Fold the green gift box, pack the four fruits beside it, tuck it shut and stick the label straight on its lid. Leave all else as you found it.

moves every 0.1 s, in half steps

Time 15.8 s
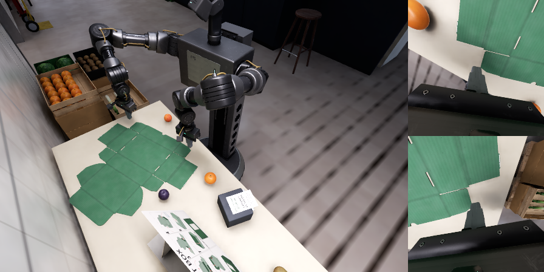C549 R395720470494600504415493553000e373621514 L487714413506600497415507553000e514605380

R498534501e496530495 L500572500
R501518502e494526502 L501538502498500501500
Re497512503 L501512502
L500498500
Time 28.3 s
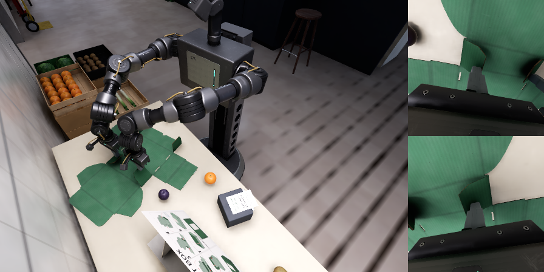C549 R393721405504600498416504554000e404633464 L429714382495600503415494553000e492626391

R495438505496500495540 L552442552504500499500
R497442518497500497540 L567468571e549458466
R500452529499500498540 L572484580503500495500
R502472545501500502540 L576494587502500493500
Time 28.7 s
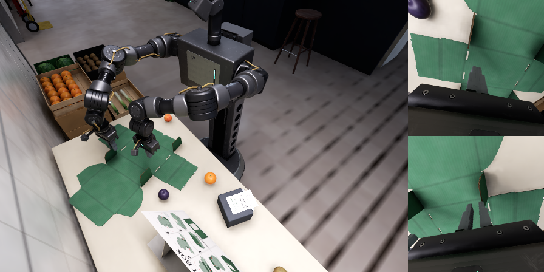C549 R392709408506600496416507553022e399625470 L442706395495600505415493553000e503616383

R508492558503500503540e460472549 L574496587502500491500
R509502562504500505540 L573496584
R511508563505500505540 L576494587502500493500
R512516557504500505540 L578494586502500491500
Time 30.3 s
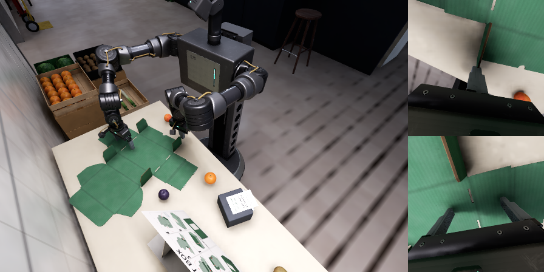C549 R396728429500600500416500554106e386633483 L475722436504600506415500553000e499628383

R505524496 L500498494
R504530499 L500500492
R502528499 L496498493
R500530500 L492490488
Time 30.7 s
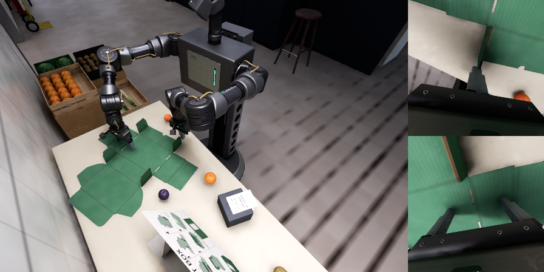C549 R396730428500600500416500554106e387634482 L475721435503600505415500553000e500628382

L487478483
L483468476
L477462469
L472462458
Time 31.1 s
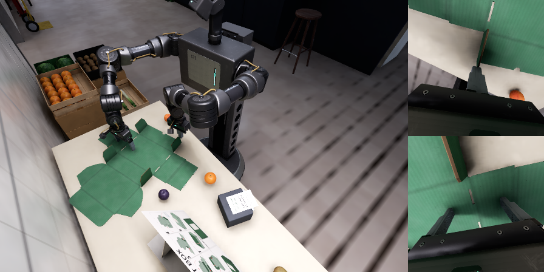C549 R396730428500600500416500554106e387635482 L473715432504600506415500553000e503623381

L465464449e521462494
L461474440
L455484436
L454498432
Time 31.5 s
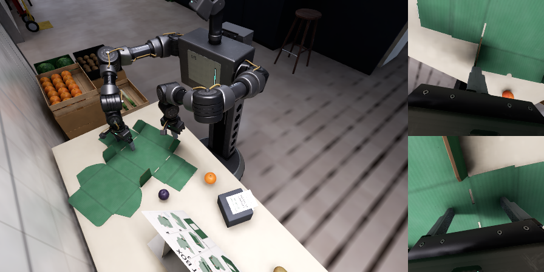C549 R396730428500600499416500554106e387635482 L467708422504600506415500553000e506617380

L454510432
L460524437
L464532444
L471536456
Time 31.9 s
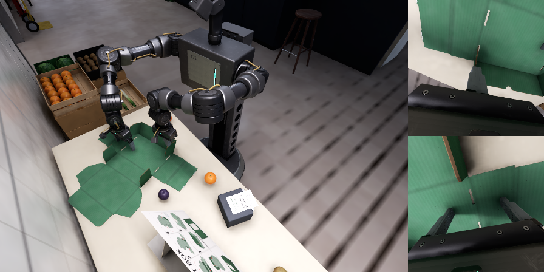C549 R396730428500600499416500554106e387635482 L459708410503600505415500553000e507618380

L479534469
L489528482
hold
hold
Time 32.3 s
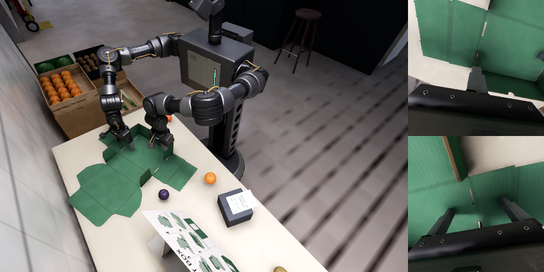C549 R396730428500600500416500554106e387635482 L456710406503600505415500553000e506620380

hold
R500532500490496507500
R500534500477496515500
R499534498472496518500
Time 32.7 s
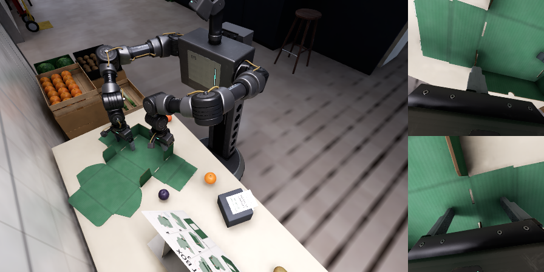C549 R396730428494599491416500554106e384635486 L456710406503600505415500553000e506620380

R498534499473496516500 L498520499
R498534499479496514500
R499534498480498512500 L496518493
L496498493
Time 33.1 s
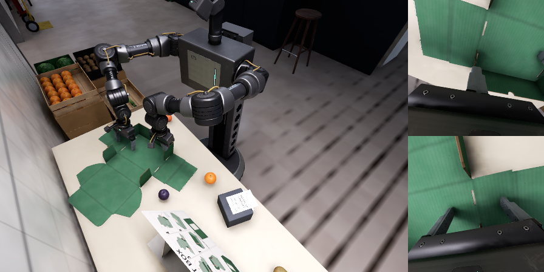C549 R396730427487597479415500553106e381635490 L456710407503600506415500553000e506620380

L492476486
L471470456495500504500
L452478424491500505500e495476512
L443490406489500505500
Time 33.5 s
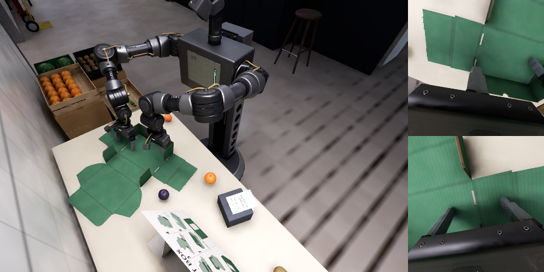C549 R396730427486597478416500554106e381635490 L452706398502600503415500553000e506616381

L440496403490500507500
L438498403488500508500
L437500401488500508500
L438506403489500505500
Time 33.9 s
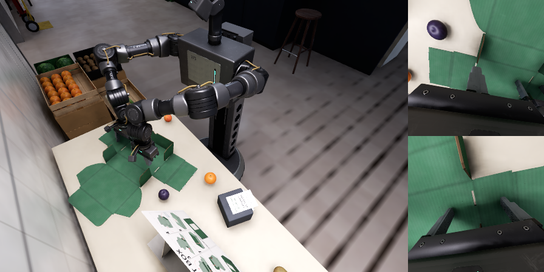C549 R396730427486597478416500554106e381635491 L440705378497600496415500553000e500617385

L441518408493500504500
L451546427
L465570448
L481576476
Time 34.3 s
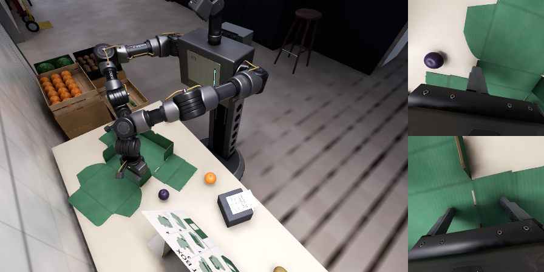C549 R396730427486597478416500554106e381635490 L431710364496600493415500553000e489629393

L492566494
L496542501
hold
hold
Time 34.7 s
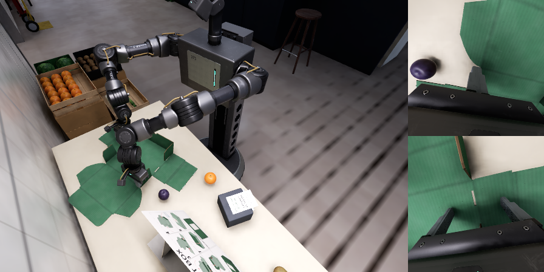C549 R396730427486597478416500554106e381635491 L430721362495600493415500553000e487635394

hold
R500534506490498507500
hold
L496504499
hold
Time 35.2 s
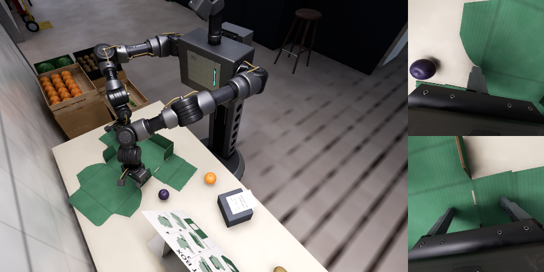C549 R396730427486597478416500554106e381635491 L430721362495600492415500553000e487635394

hold
L496502499
hold
hold
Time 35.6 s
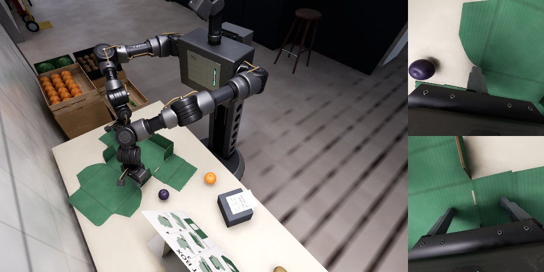C549 R396730427486597478416500554106e381635491 L429721362495600493415500553000e487636395

L496502501500502500500
L497500505500504500500
L500490508497502503500
L504478513491500505500
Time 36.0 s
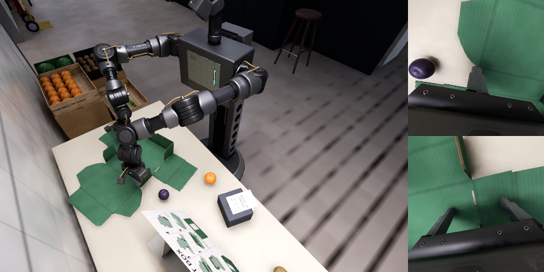C549 R396730427486597478416500554106e381635491 L430720364494599491416500554000e488634393

L510468520484500509500
L514462529480502512500
L519458538477500515500e554440462
L523460546476500517500
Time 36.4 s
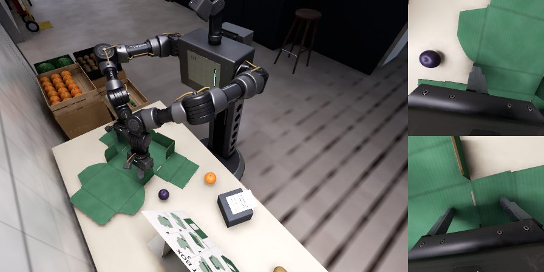C549 R397730427486597478415500553106e381635491 L433711369484596475416500554000e499623385

L528472555476502517500
L531482558475502515500
L533496559480500512500
L531506560486500508500
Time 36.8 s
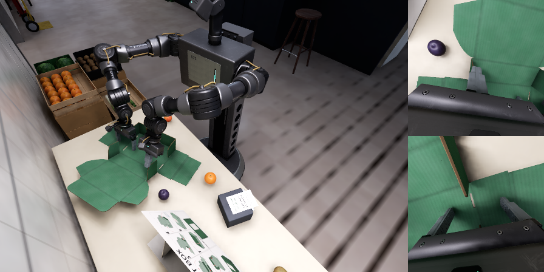C549 R397730427486596477415500553106e381635491 L439707379474588461416499554000e504616383

L528518555
L526530549
L521540540505500495500
L517544531
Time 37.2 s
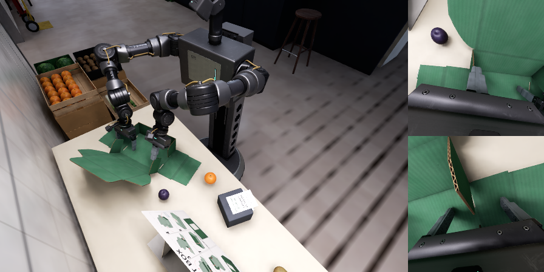C549 R397730427486596477415500553106e381635491 L445706389471585456416499554000e502614385

L509544516
L504540501
hold
hold
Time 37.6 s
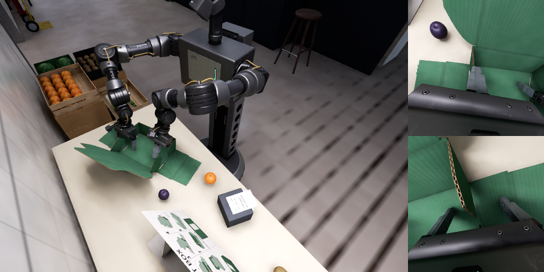C549 R397730427486596477415500553106e381635491 L446707392471586457416499555000e500615386

L500534492
L505530505e491506505
L512524520
L514526527
